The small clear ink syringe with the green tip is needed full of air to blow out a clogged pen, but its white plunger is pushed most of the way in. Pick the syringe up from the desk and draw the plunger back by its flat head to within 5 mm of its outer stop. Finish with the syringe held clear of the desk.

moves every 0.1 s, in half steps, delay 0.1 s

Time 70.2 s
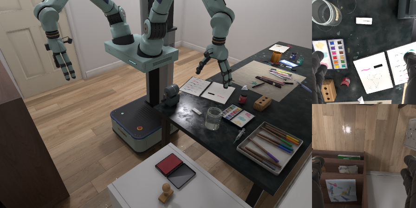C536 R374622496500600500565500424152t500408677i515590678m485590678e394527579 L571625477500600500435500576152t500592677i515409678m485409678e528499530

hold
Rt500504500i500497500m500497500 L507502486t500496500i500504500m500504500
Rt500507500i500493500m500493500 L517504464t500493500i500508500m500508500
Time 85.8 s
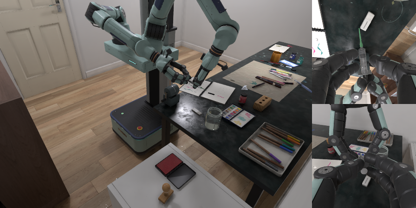C536 R538625476581540457450508414000t500490677i515509677m485513678e415564555 L551630471467594512460498408019t500522677i515480678m485480678e525509511

Lt500496500i500503500m500503500
Lt500494500i500505500m500504500
hold
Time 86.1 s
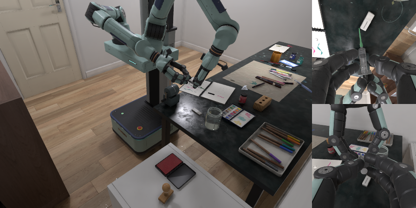C536 R538625476581540457450508414000t500490677i515509677m485513678e415564555 L551630471467594512461497408016t500520677i515481678m485481678e525509511

Lt500494500i500505500m500504500
Rt500503499i500499500 L500500500t500499500i500501500m500504501
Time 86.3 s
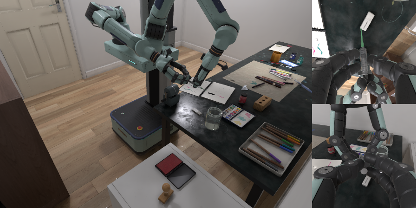C536 R538625476581540456450508414000t500490677i515509677m485513678e415564555 L551630471467594512461497408011t500517677i515483678m485483678e525509511

Lm500504500
Lt500491496i500507497m500505498
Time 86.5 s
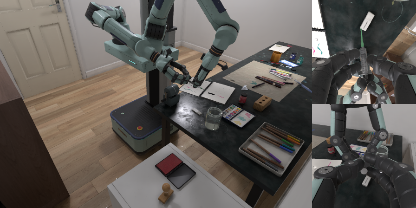C536 R538625476581540456450508414000t500490677i515508677m485513678e415564555 L551630471467594512461497408010t500516678i515484679m485484679e525509511

Lt500483492i500512495m500510495
Lt500477489i500517493m500514493
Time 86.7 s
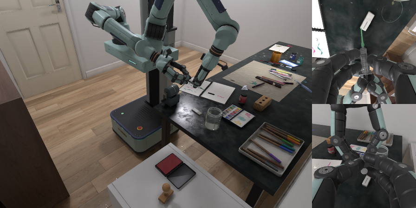C536 R538625476581540456450508414000t500490677i515508677m485513678e415564555 L551630471467594512461497408008t500515677i515485678m485485678e525509510

Lm500515493
hold
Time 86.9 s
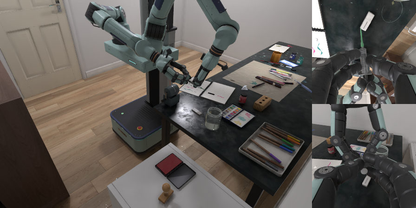C536 R538625476581540457450508414000t500490677i515508677m485513678e415564555 L551630471467594512461497408006t500514676i515485678m485485678e525509510

hold
R496498502
R489496505
R484492506
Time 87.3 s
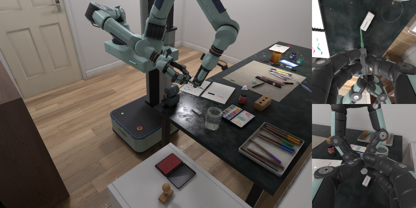C536 R538625476581540457450508414000t500490677i515508677m485513678e415564555 L551630471467594512461498408006t500513676i515485678m485485678e525509510

R480492508
R480492508
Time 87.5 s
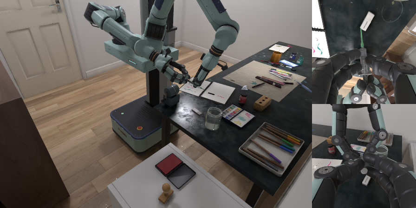C536 R536624477581540456450508414000t500490677i515508677m485513678e413564555 L551630471467594512461498408006t500514676i515485678m485485678e525509511

R482492509
R483492508
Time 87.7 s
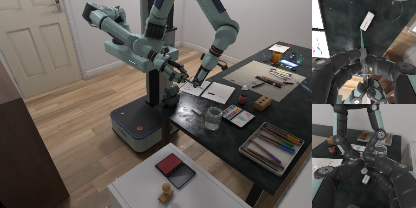C536 R534624478581539456450508414000t500490677i515508677m485513678e410564556 L551630471467594512461498408006t500513676i515485678m485485678e525509511

R486494507
R489496505
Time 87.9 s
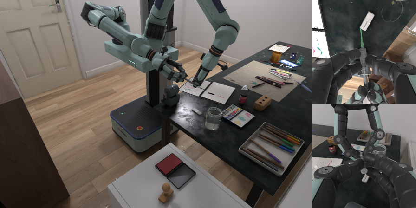C536 R533623478581540456450508414000t500490677i515508677m485513678e408564556 L551630471467594512461498408006t500513676i515485678m485485678e525509511

R492496504
hold
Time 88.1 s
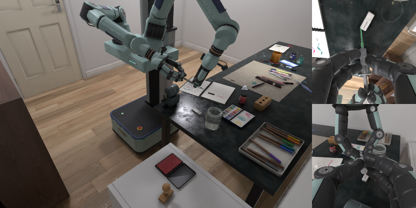C536 R531622479581540456450508414000t500490677i515508677m485513678e407563556 L551630471467594512461498408006t500513676i515485678m485485678e525509511

hold
hold
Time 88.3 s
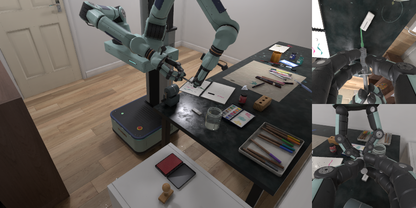C536 R531622479581540456450508414000t500490677i515508677m485513678e406563557 L551630471467594512461498408006t500513676i515485678m485485678e525509511

Ri500499500
Rt500501500i500499500m500499500
Rt500499500i500501500m500501500
hold
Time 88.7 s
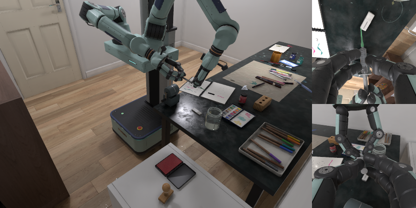C536 R531622479581540456450508414000t500490677i515507677m485513678e406563557 L551630471467594512461498408006t500513676i515485678m485485678e525509511

Rt500499500i500502500m500501500
Rt500499500i500502500m500501500
Rt500496500i500504500m500503500
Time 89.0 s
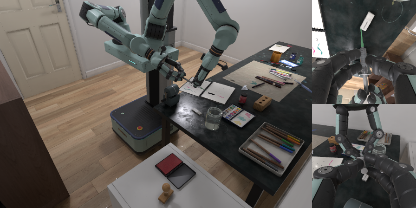C536 R531622479581540456450508414001t500489677i515509677m485515679e406563557 L551630471467594512461497408006t500513676i515485678m485485678e525509511

Rt500491499i500508500m500506499
Rt500489500i500511501m500509500
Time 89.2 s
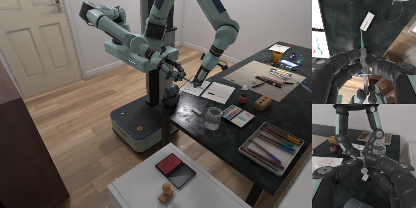C536 R531622479581540457450508414002t500488677i515510677m485515679e406563557 L551630471467594512461497408006t500513676i515485678m485485678e525509511

Rt500490500i500511501m500509500 Lt500481491m500516493
Rm500506500
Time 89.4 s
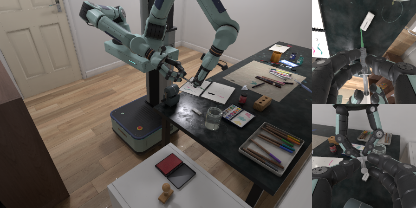C536 R531622479581540456450508414017t500479677i515517678m485521678e406563557 L551630471467594512461497408006t500513676i515485678m485485678e525509511

Rm500501500
Ri500502500
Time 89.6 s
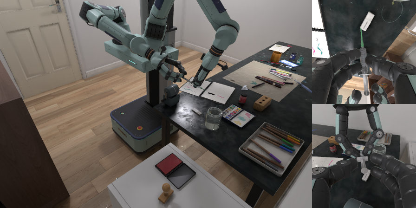C536 R531622479581540457450508414025t500476677i515522678m485525678e406563557 L551630471467594512461497408006t500514676i515485678m485485678e525509510

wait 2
R493496503
R483492508
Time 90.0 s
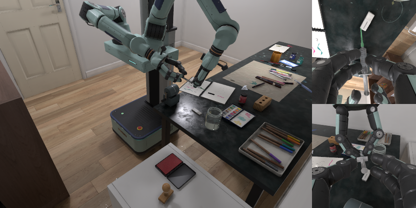C536 R531622479581540457450508414025t500475677i515523678m485524678e406563557 L551630471467594512461497408006t500514676i515485678m485485678e525509510

R468486515
R455482520
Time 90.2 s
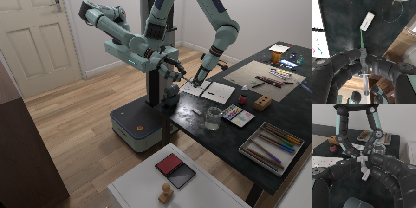C536 R530621480581540456450508414025t500475677i515523678m485524678e405562557 L551630471467594512461497408006t500514676i515485678m485485678e525509510

R443478524
R440474527
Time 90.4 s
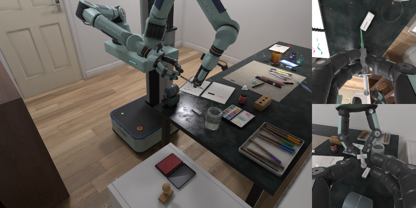C536 R525620482581540456449508414025t500475677i515523678m485524678e399562559 L551630471467594512461497408006t500514676i515485678m485485678e525509510

R450480524
R464486517
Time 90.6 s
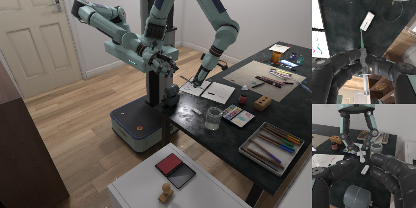C536 R520618484581539456449508414026t500475677i515523678m485524678e393559561 L551630471467594512461498408006t500514676i515485678m485485678e525509510

R482494509
hold
